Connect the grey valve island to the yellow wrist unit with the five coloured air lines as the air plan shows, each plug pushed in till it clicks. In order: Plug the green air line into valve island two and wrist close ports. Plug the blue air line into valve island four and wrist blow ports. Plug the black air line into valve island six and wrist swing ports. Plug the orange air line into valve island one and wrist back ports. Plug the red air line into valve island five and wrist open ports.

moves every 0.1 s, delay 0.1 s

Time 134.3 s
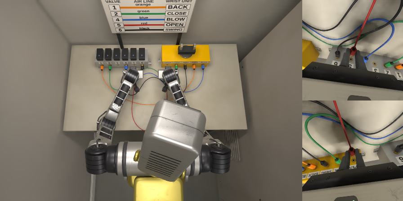C576 R522788368500589545400500500017e552761281 L474787368500589545400500500017e441760282

hold
R500500501
hold
R500500500
L500500500
R502499503 L499500503
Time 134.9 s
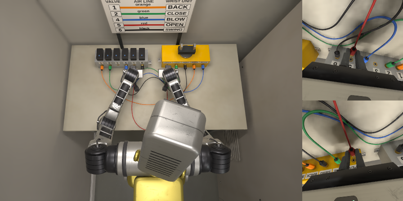C576 R523788369500589545400500500017e552760282 L474788369500589545400500499017e441760283

R504499507 L498499507
R505499509500499500500 L498499510
R503500509 L499500510
R501500509 L499500508500501500500
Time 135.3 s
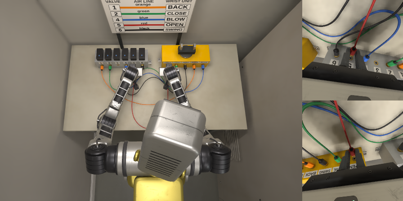C576 R524788373499589545400500499017e553759284 L473788372500589545400500499017e442758286

R500500508 L500499508
R500499508 L500500508
R500500509 L500500509
R500500510 L500500510
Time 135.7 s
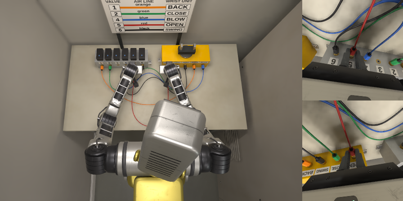C576 R524788375499589545400500499017e552758286 L473788375500589545400500500017e442757287

R500500512 L500500512
R500500512 L500500512
R500500514502500500500 L500500514
L500500513
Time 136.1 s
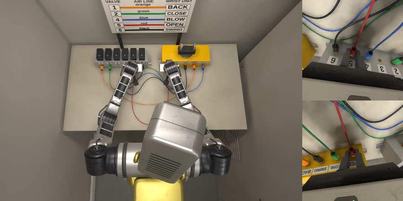C576 R524788378499590544400500499017e551756289 L473788378500590544400500500017e444755290

L500500509
R500500506 L500500506
R500500502 L500500502
R500500499 L500500499
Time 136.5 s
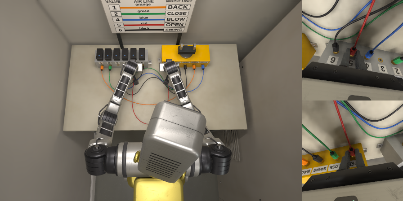C576 R524788378499589545400500499017e552756289 L473788378500590544400500500017e444755290

R500500497 L500500497
hold
hold
R500500497500500500517 L501500497499500500517
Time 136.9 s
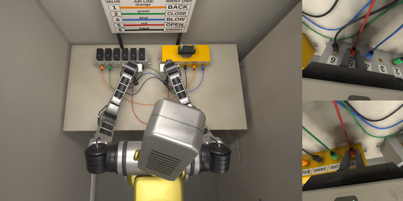C576 R524788378499589546400500499017e552757288 L473788378500589546400500500017e443756289

hold
L500499498500500500500
hold
R500499500 L499500500
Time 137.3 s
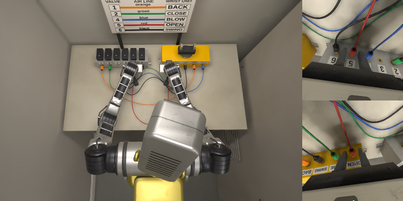C576 R524788377499589546400500499034e552757288 L473788377500589545400500500034e443756289

R500494498 L500494497
R500486494 L500486494
R500474487 L500474487
R500465480 L500465480e492500498
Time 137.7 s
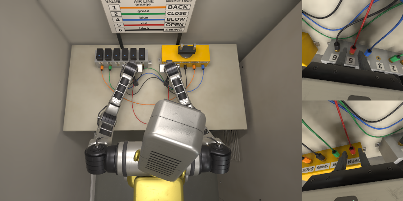C576 R524782374499589546400500499034e552757287 L473782374500589545400500500034e442756288

R501463473 L501463473
R501467469 L501467470
R500477475 L500477475
R500487483 L500486483
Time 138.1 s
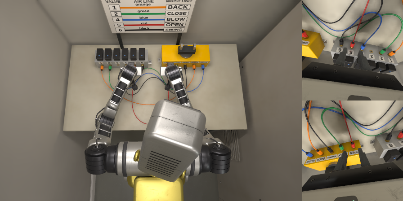C576 R524769364499589546400500499034e552759285 L473769364500589546400500500034e440757287

R500495492 L500495492
L500499497
hold
R500500500
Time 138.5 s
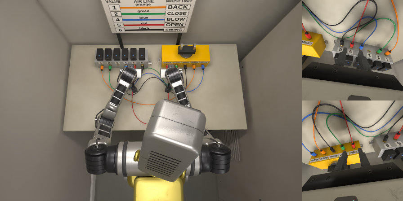C576 R524767361499589546400500499034e552759283 L473767361500589545400500500034e439757286

hold
hold
hold
hold
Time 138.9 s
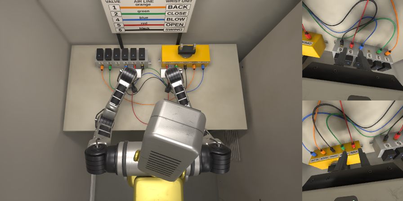C576 R524767361499589546400500499034e552759283 L473767361500589545400500500034e439757286

hold
hold
hold
hold
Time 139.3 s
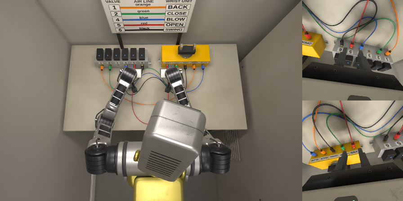C576 R524767361499589546400500499034e552759283 L473767361500589545400500500034e439757286

done
